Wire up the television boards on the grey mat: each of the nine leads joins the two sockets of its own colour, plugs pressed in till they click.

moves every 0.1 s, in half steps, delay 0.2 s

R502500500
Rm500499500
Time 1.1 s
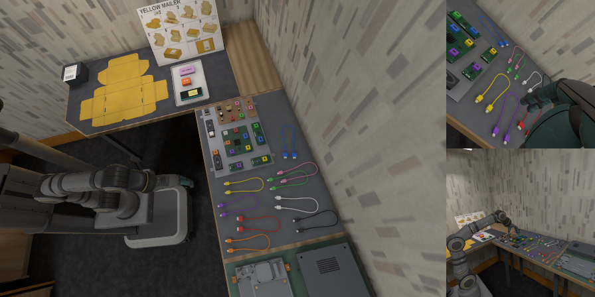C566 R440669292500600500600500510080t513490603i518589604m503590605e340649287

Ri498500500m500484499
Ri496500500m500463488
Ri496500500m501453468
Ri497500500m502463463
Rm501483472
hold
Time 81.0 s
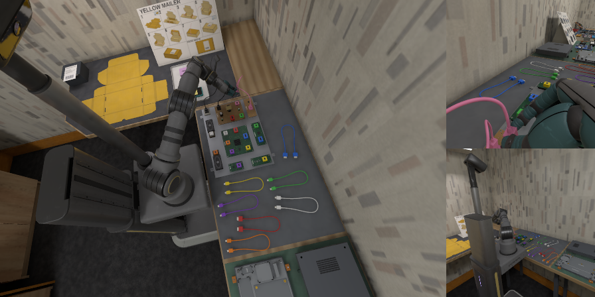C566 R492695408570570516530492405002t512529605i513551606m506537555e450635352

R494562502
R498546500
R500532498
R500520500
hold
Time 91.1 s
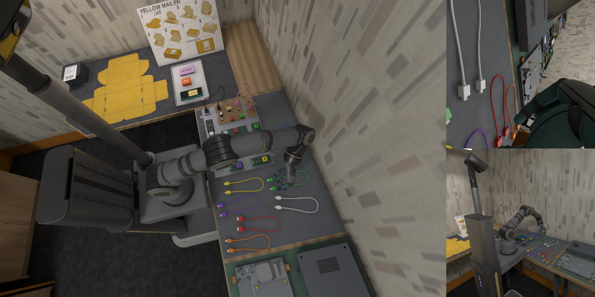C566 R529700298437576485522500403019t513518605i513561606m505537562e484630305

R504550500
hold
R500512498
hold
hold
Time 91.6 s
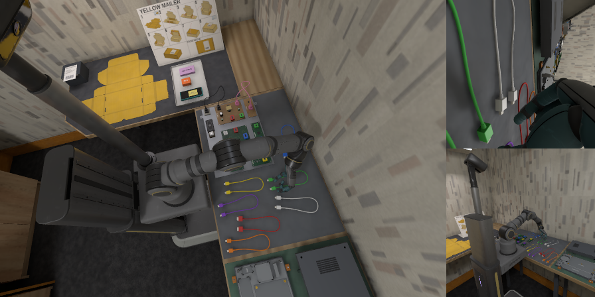C566 R532714299437576485522500403019t513518605i513561606m505537562e489639306

hold
R496520498t500504500i500494500
R494538498502500500500t500505500i500493500
R492546496t500505500i500492500
R494538498t500505500i500492500
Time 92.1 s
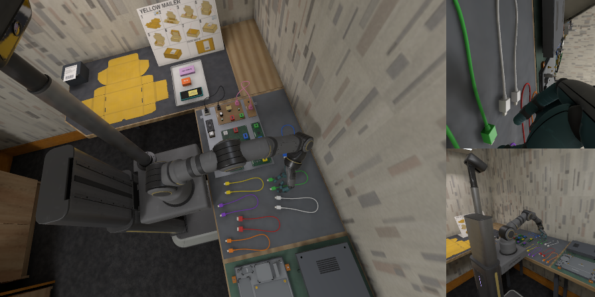C566 R532716299438577485522500403016t513519605i513558606m505537562e489640306

R496524498t500504500i501492500
Rt500504500i501492500
Rt500505500i501492499
Rt500502499i501494498
Rt501507498i502491497m500500499
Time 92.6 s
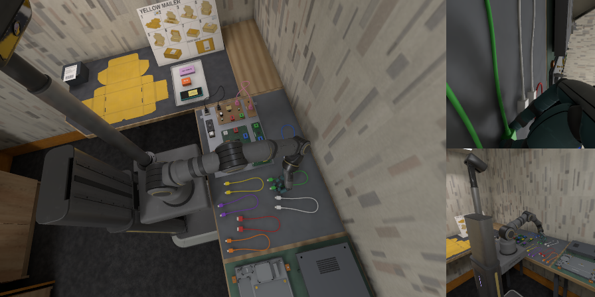C566 R531722299437577486522500403005t513525605i513549607m505537562e490643306

Rt501512496i502487495m500500497
Rt501514496i502486495
Ri502485494m500500497
Rm500500497
Rt502513496
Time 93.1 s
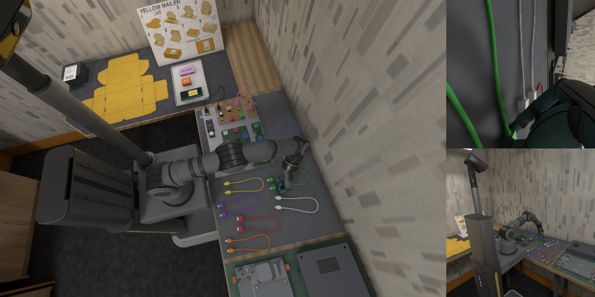C566 R531722299437577486522500403004t512526604i513547606m505537559e490643306

Rm500500497
hold
R500500500
Rm500500498
hold
hold
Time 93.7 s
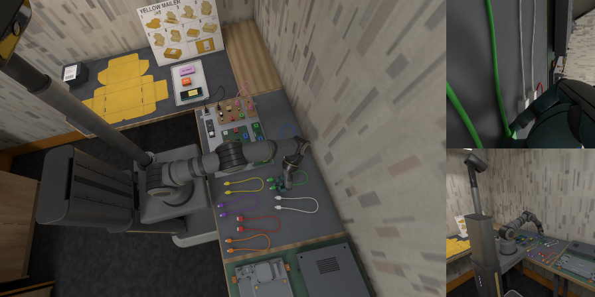C566 R531722299437577486522500403004t513525604i513547606m505537555e490643306

R500494500m500501498
R498484500500500498500
R498468504500500496500
R496450510502500490500
R493432520505500480500
R489416530507500472500
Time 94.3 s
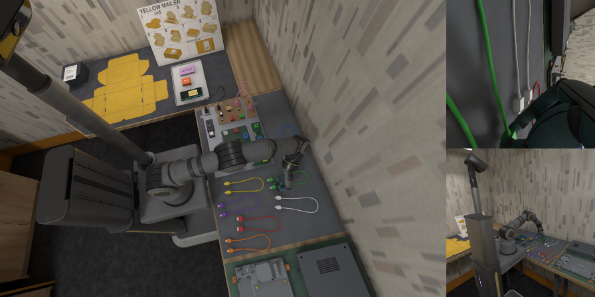C566 R531719299438578486522500403004t513525604i513546606m505538553e489641306

R485408540509500462500e440396502
R483404548509500458500
R481406554509500454500
R479412557511502452500
R476428565511502452500
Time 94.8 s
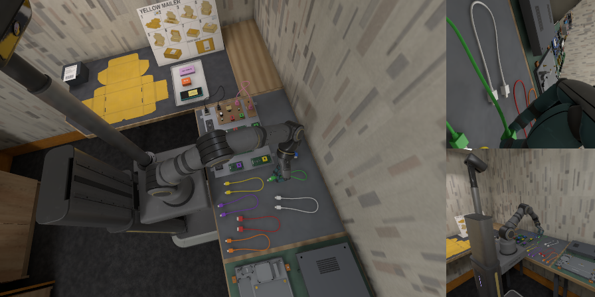C566 R529703306457590490523500403004t513525604i513546606m505538553e480624306

R474444573511502452500
R474464583511500452500
R472480593511500452500
R469490599511500452500
R469496603511502452500
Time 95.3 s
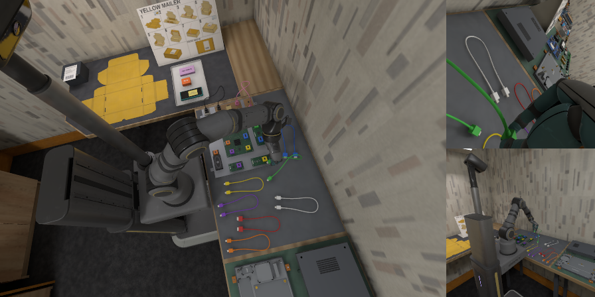C566 R525691321489599497522499402004t513525604i513546606m505538553e466609307

R469498605511500450500
R469500605511500450500
R469502603511500450500
R469502603511500450500
R469504603511500450500
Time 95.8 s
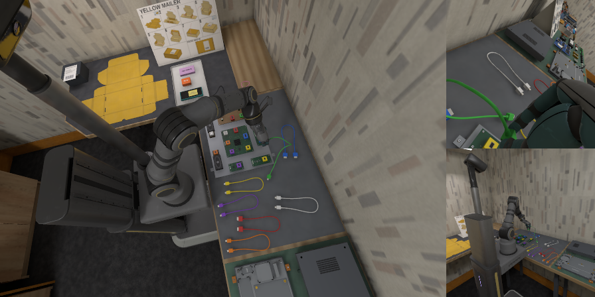C566 R520690341523597504522499402004t513525604i513546606m505538553e458606312

R469506601511500452500
R472518595511502452500
R476530587511500452500
R478550575511500452500
R480564562511500456500
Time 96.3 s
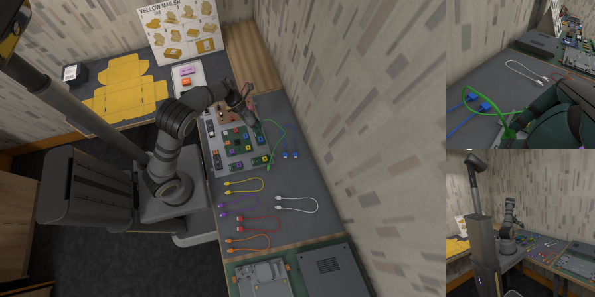C566 R515692362553584510521498402004t513525604i513546606m505538553e457609322

R485572546511500462500
R489572532507500470500
R495564520
R498554510502500490500
R500538502
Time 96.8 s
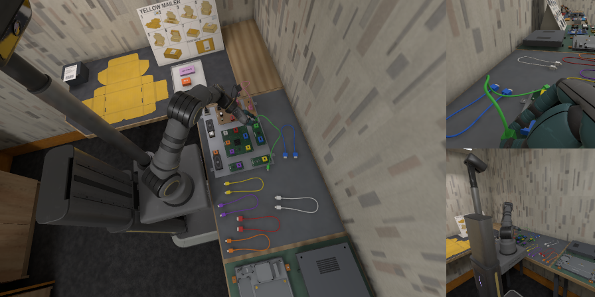C566 R513704373573566514520499402004t513525604i513546606m505538553e458620336

R500526498t502514496i502487495
hold
hold
hold
hold
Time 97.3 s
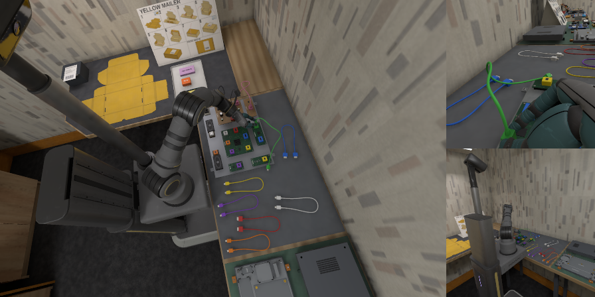C566 R513710374575564514520499402004t513525604i513547606m505538553e459626340

hold
hold
hold
R502498496
hold
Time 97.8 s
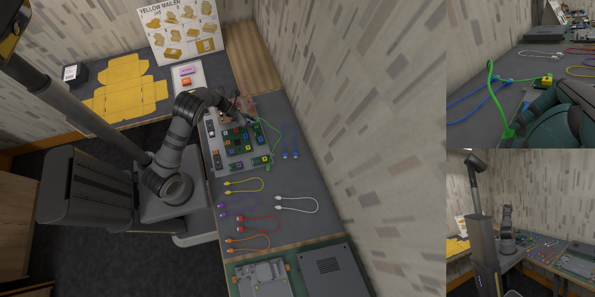C566 R513711374575564515520499402004t513525604i513547606m505538553e459626340

hold
hold
hold
hold
hold
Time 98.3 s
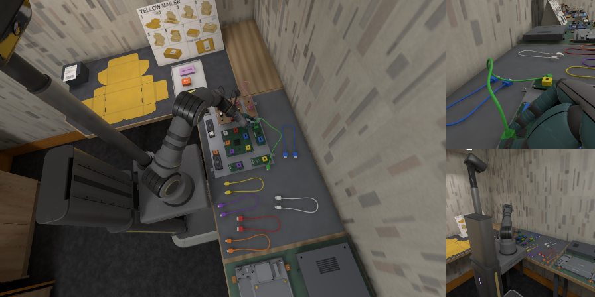C566 R513710374575564515520499402004t513525604i513547606m505538553e459625340

hold
hold
hold
hold
hold
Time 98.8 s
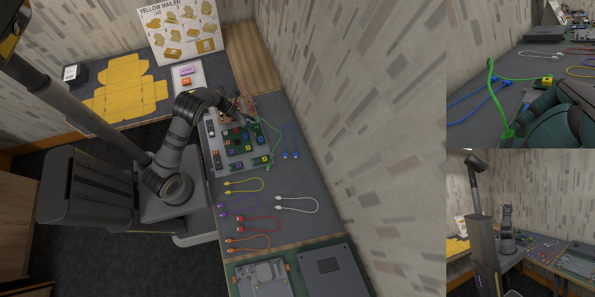C566 R513710374575564514520499402004t513525604i513547606m505538553e459625340

hold
hold
hold
hold
hold
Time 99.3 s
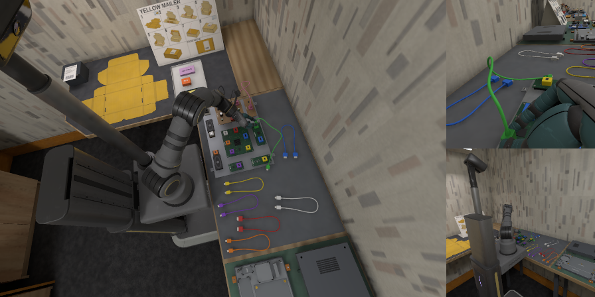C566 R513710374575564514520499402004t513525604i513547606m505538553e459625340

hold
R502504500500498498500
R502508500498498496500
R502510500
R500510498
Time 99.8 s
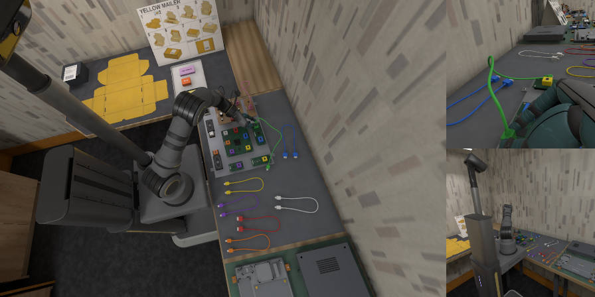C566 R513711374576564515520499402004t513525604i513547606m505538553e459626340

R500508498
R500508498
hold
hold
hold
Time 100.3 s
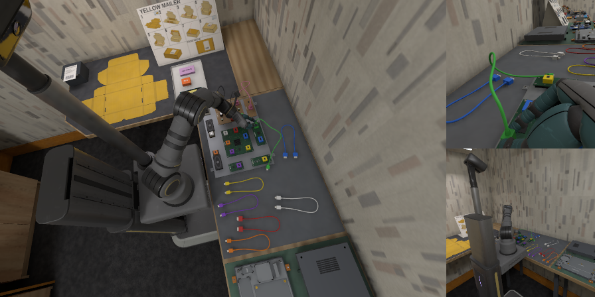C566 R513713374576563515521497402004t513525605i513547606m505538553e459627342

hold
hold
hold
R504502500498496510500t502517495i503484494
R504504500493492520500t503525490i505477489m500499501
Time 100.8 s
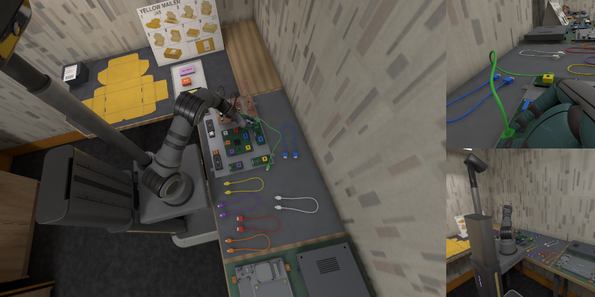C566 R513713374576563515521497402004t514525605i513547606m505538553e460627342

R508504500491488530500t503526489i505474487
R510504500489488532500t502526489i504473486
R512506500489492534500m500500499
R508506502491494534500
R500508500
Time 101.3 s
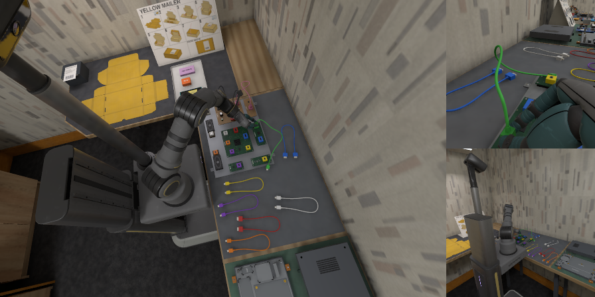C566 R513713374566574515526496404002t515527604i514547606m505537553e461626339

R494510500498498516500
R490510500t498524490i505472486
R492512500
R498512502
R506510502
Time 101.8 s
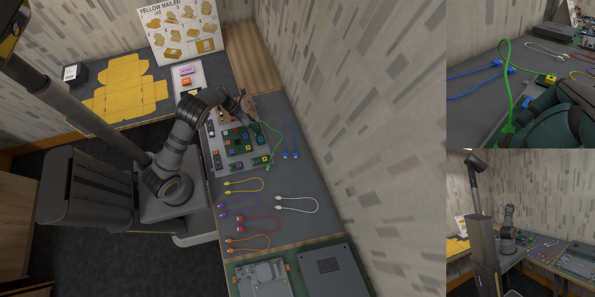C566 R513714374556582514528497404002t517528604i514548607m505538552e463624337

hold
hold
Rt496522491i505470485
hold
R502506500
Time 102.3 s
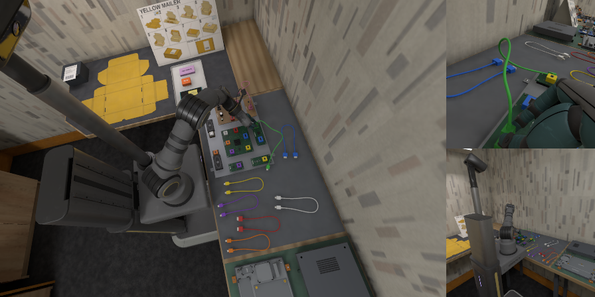C566 R513714374556582514529497404002t517529604i514548607m505538552e463625337

hold
hold
R502508502496500500500t499529485i507465478
R502508502492500500500t499531484i507463477
R500510504488500498500
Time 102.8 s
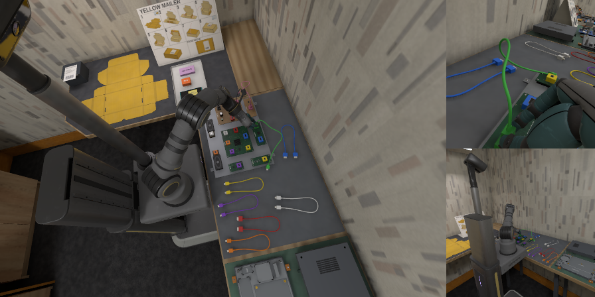C566 R513714374556582514529497404002t515528604i514548607m505538552e463625337

R500512504486500498500t500531484
hold
R502512502
hold
hold
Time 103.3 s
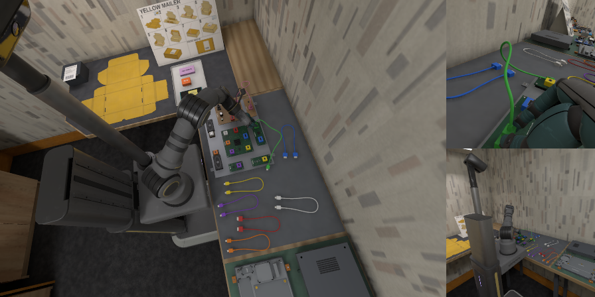C566 R513715374557582508528489405001t515529604i514548607m505538552e463628339

hold
R502504500t499516494i504479491
R502496498t501500500i500499500
R498494498t500499500i500501500
R494490498t500499500i500501500
R484484496t500498499i501501499
R474476495t500498499i500502499
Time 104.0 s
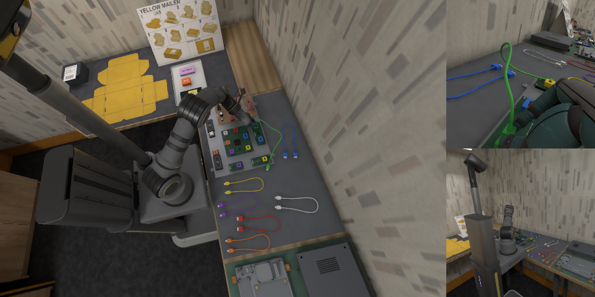C566 R513714374557582507528489405004t515527604i513550607m505538552e463627339

R468462495t499492500i500511498m500499504
R468448495t498487501i499518496m500499505
R474426493t498488501i499515497
R480406495t499494500i500509499m500500505
R488382496i500502501m500500505
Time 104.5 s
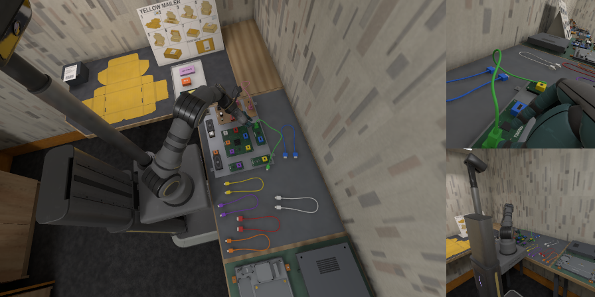C566 R508709374557582507528489405014t514520604i513557606m505537555e460623337

R496370496
R500370498m500500503
R502382498i500499500
R500408498
R500436498
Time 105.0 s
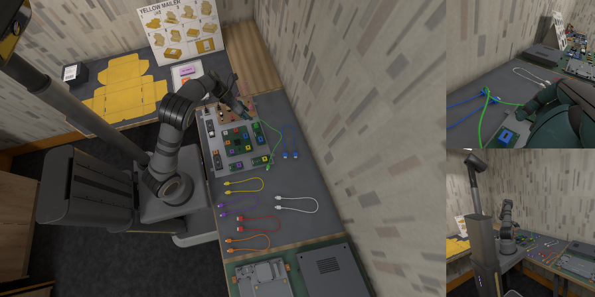C566 R506687373557582508528489405024t513514604i513565605m505536562e454612329

R502464498
R502482498
hold
hold
hold
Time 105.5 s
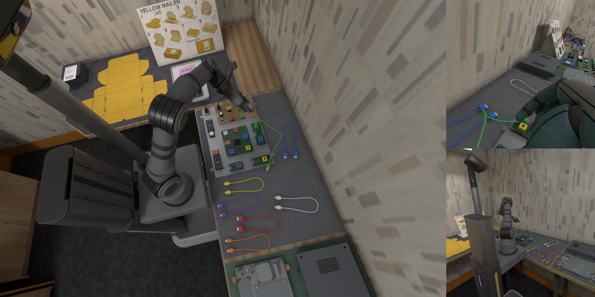C566 R506675373557582507528489405024t513514604i513565605m505536563e451608325

B499501500
B491505500
B478512500
B467519500
B464521500
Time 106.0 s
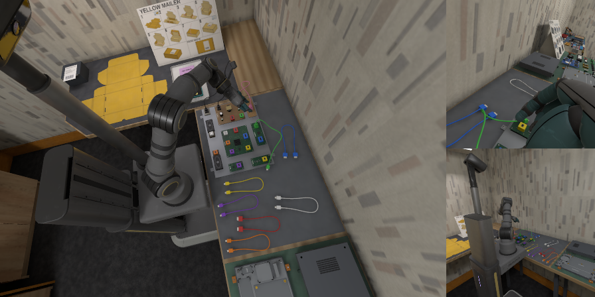C566 R504675374557582507528489405024t513514604i513565605m505536563e450608326

B470517500
B484509500
hold
hold
hold
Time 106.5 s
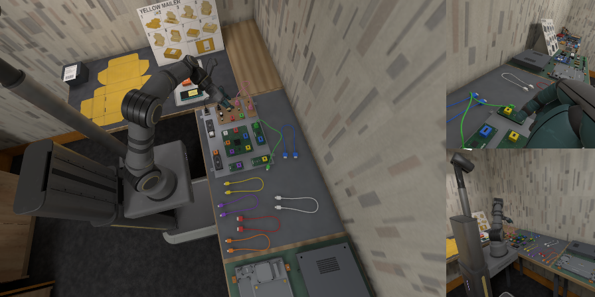C566 R487674379557582507528489405024t513514604i513565605m505536563e434608330

hold
hold
hold
R504496494500498502500
R506494490498496504500
R515494480496492510500
